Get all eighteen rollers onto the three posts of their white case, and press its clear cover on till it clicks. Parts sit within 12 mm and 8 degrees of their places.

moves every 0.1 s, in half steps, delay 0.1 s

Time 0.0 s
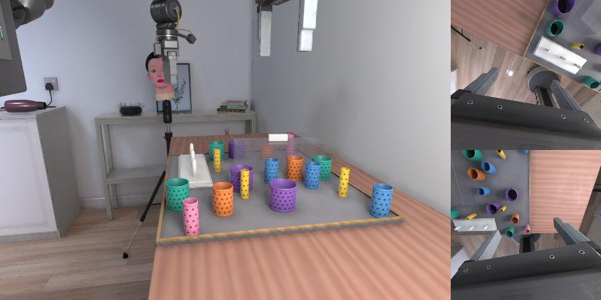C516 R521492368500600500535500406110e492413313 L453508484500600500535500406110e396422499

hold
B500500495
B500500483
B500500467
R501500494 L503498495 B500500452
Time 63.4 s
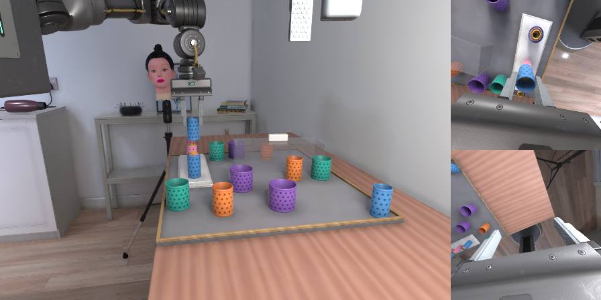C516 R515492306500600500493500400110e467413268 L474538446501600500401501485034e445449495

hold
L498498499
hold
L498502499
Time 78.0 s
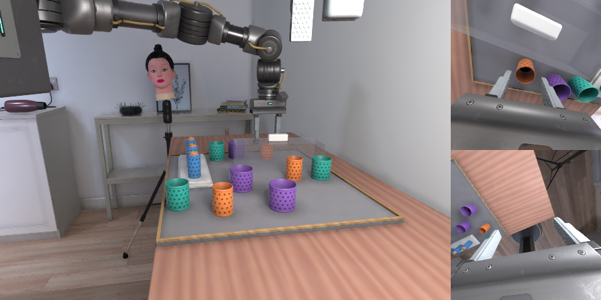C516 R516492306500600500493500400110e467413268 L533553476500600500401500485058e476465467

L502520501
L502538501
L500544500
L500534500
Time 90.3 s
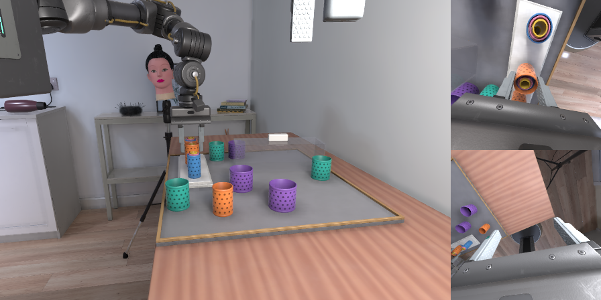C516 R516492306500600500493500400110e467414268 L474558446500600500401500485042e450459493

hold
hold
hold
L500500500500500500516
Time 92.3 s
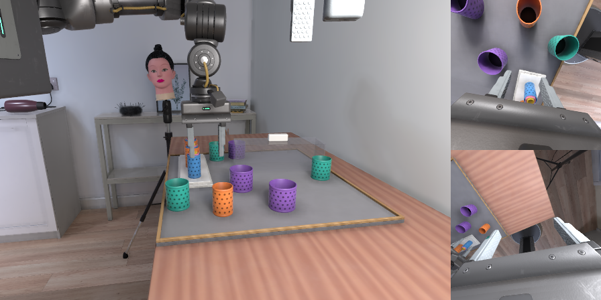C516 R515492306500600500493500400110e467414268 L489549403500600500401500485058e481451456

L536510395e543508400
L535512402e535508402
L524516426e522516429
L516518456e513516456
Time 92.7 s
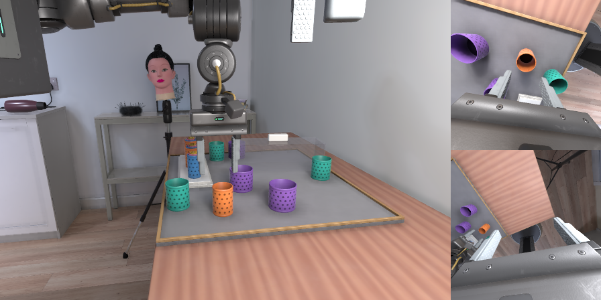C516 R516492306500600500493500400110e467414268 L495551383500600501401500485058e489454436

L507514481
hold
hold
hold
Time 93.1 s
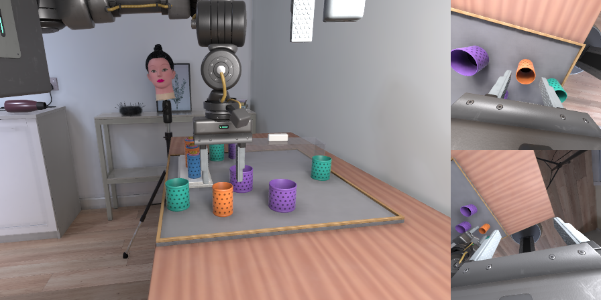C516 R515492306500600500493500400110e467414268 L496553381500600500401500485058e489455433

hold
L500518500
L499538502
L499544502
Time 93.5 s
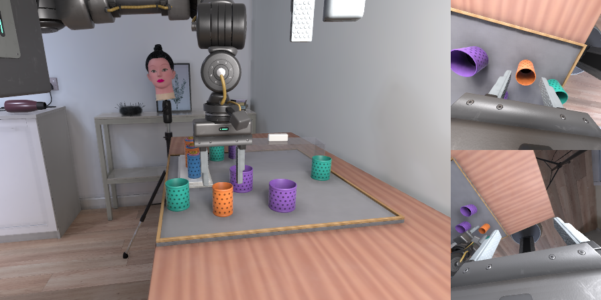C516 R515492306500600500493500400110e467414268 L496558381500600500401500485058e490458433

L499534502
L500518500
L500506500
hold
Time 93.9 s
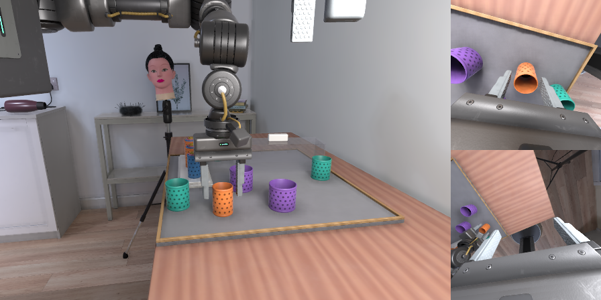C516 R515492306500600500493500400110e467413268 L496562381500600500401500485058e490462433

hold
hold
L500500500500500500481
hold
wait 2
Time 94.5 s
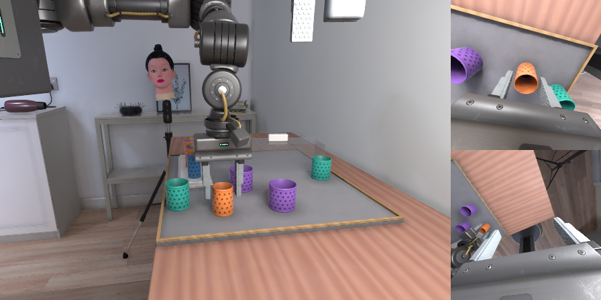C516 R515492306500600500493500400110e467413268 L496562381500600500401500485042e490462433

hold
hold
L499492502
L498478503
L491462518
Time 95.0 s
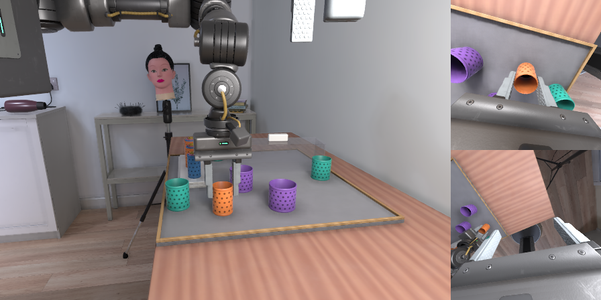C516 R516492306500600500493500400110e467413268 L496559382500600500401500485042e490460433

L481450542
L472444565
L466446575e470454580
L464452581e463458583
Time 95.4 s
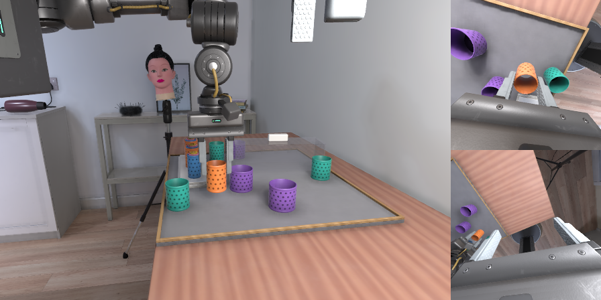C516 R515492306500600500493500400110e467414268 L490548395500600500401500485042e485452446

L463452583e457462586
L464452581e452466583
L463454580e445468586
L464464581e441478586
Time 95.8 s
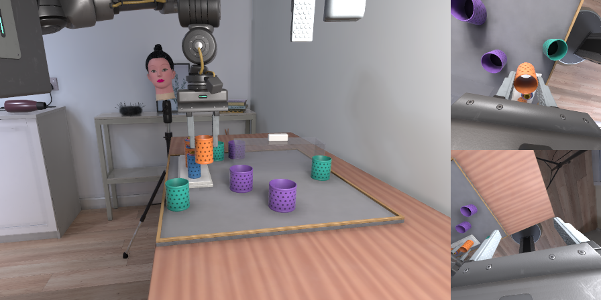C516 R515492306500600500493500400110e467414268 L484539410500600500401500485042e475445465

L463478583e437490583
L469496570
L481514542
L491518518
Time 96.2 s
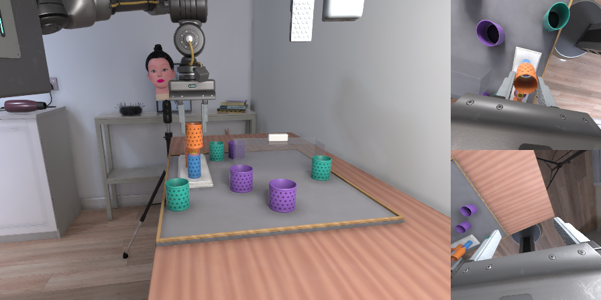C516 R515492307500600500493500400110e467414268 L477538424500600500401500485042e465445478

hold
hold
hold
hold
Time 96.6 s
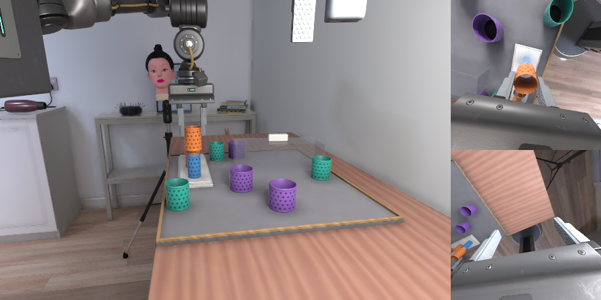C516 R515492306500600500493500400110e467414268 L477539425500600500401500485042e464446478

L500512500
L500528500
L500544500
L503556499
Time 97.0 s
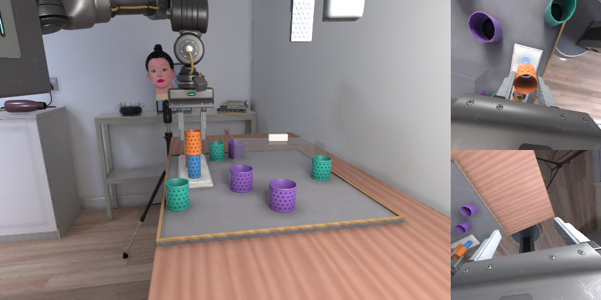C516 R515492306500600500493500400110e467414268 L477544425500600500401500485042e466450478

L501564498
L500562500
L499548502
L500530500e504518498
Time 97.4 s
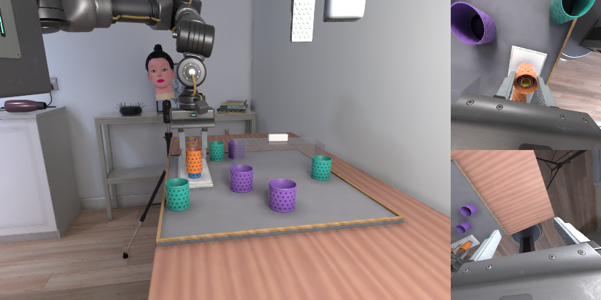C516 R516492306500600500493500400110e467414268 L477556425500600500401500485042e468458477

L498512499e502504497
Le501500498
L500500500
hold
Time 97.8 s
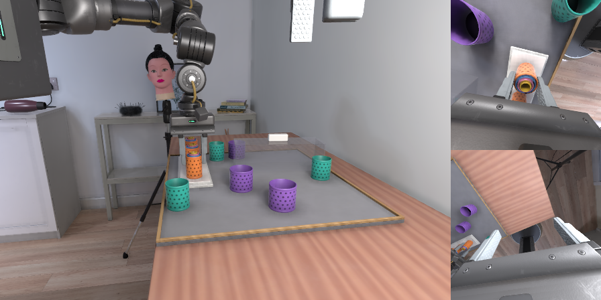C516 R515492306500600500493500400110e467413268 L477558425500600500401500485042e468459477

hold
L500500500500500500524
hold
L500498500
hold
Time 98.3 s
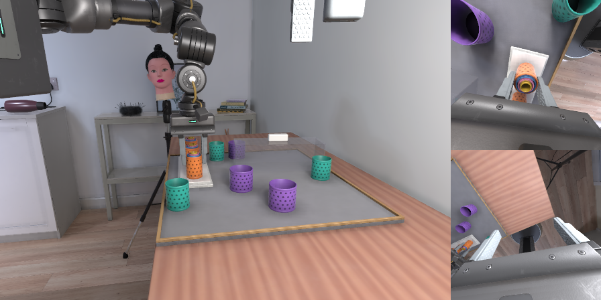C516 R515492306500600500493500400110e467414268 L477558425500600500401500485056e468459477

hold
hold
L500492500
L498480499
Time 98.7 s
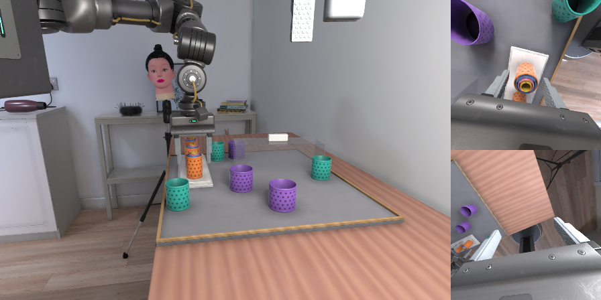C516 R515492306500600500493500400110e467414268 L477557425500600500401500485066e468459477

L497468489
L495456474
L494462449
L489482423e552482431
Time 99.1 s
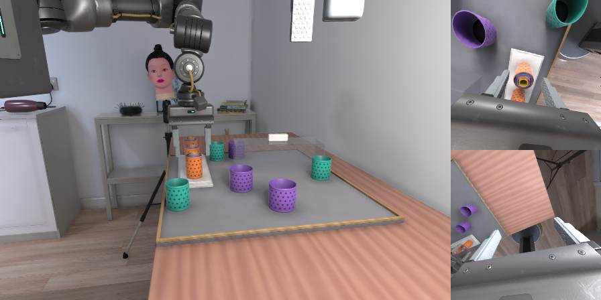C516 R515492307500600500493500400110e467414268 L476550419500600500401500485066e471454473

L486500407e563492409
L486506405e561498401
L486508405e554506397
L484510408e546512399
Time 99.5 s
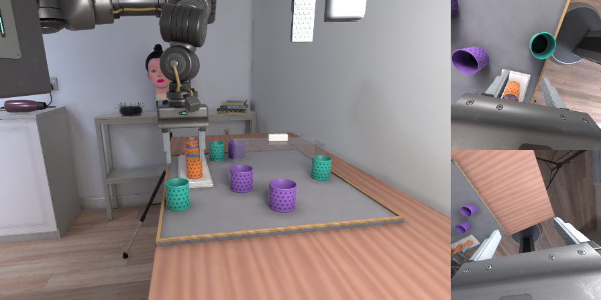C516 R516492306500600500493500400110e467413268 L474550400500600501401500485066e483453452

L486514423498500499500e533514415
L493516451
L496516476
L497510493
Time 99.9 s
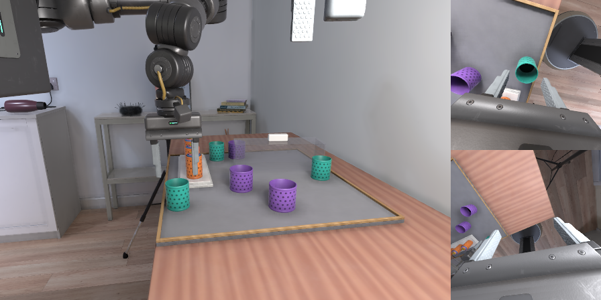C516 R515492306500600500493500400110e467413268 L472554388500600500401500485066e488456439

L500502500
hold
hold
L500520500
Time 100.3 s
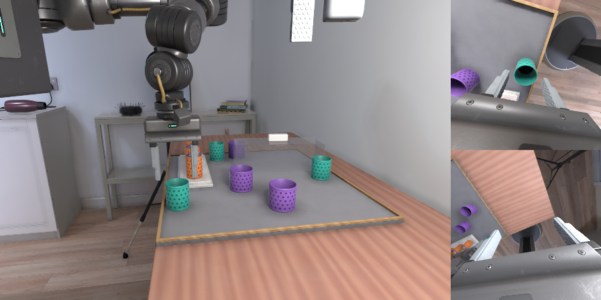C516 R515492306500600500493500400110e467413268 L472554388501600500401500485066e488457439

L501538503
L501542503
L502532501
L498520499
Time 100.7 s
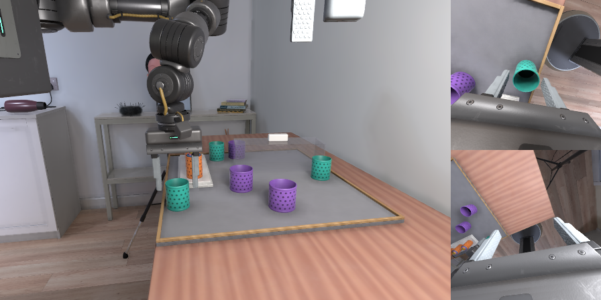C516 R516492306500600500493500400110e467413268 L472562389500600500401500485066e488463439

hold
hold
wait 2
L500500500500500500481
hold
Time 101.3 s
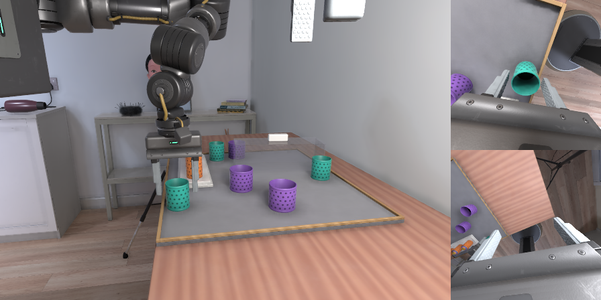C516 R515492306500600500493500400110e467413268 L472563389500600500401500485066e488464439

hold
L500498500
hold
hold
L500492500
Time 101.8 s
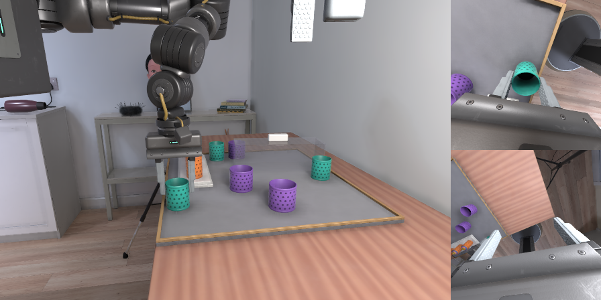C516 R515492306500600500493500400110e467413268 L472562388500600500401500485050e488464439

L501478503
L503458518
L504440543
L510432565e468436574
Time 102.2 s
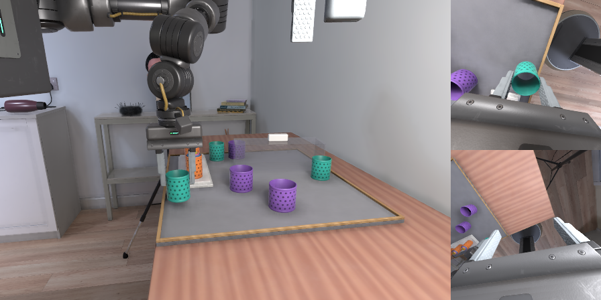C516 R516492306500600500493500400110e467413268 L472554392501600500401501485050e487457444

L510434576e457436589
L512436580
L513438583
L512450584
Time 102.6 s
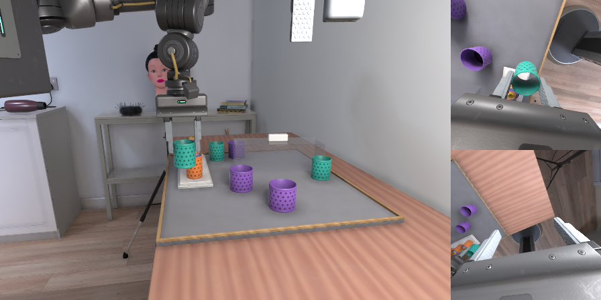C516 R515492306500600500493500400110e467414268 L475541409500600499401500485050e476446464

L512472587
L511496575
L507514549
L504518524
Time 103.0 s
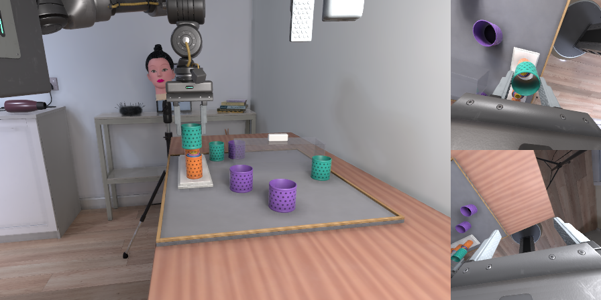C516 R515492307500600500493500400110e467414268 L477539425500600499401500485050e465446478

L503512507
hold
hold
hold
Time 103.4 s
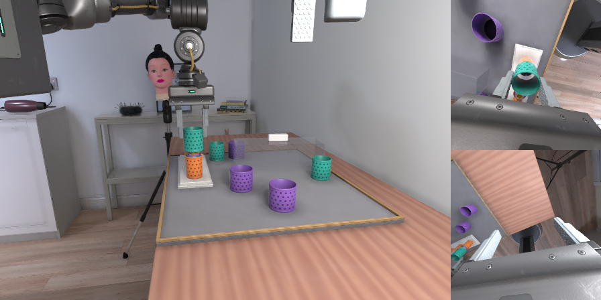C516 R515492306500600500493500400110e467414268 L477540425500600500401500485050e464447479

L500510500
L499524497e508510495
L499544497e512522491
L500558500
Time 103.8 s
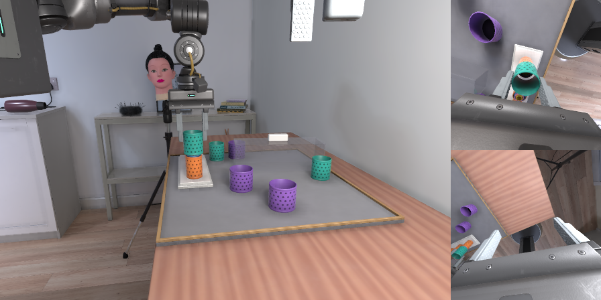C516 R515492306500600500493500400110e467413268 L477545425500600500401500485050e466450478

L500564500
L500562500
L500546500
L500530500
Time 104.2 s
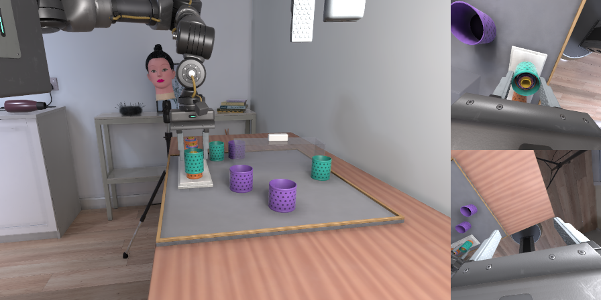C516 R516492306500600500493500400110e467413268 L477557425500600500401500485050e468458477

hold
hold
L500500500
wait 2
L500500500500500500516
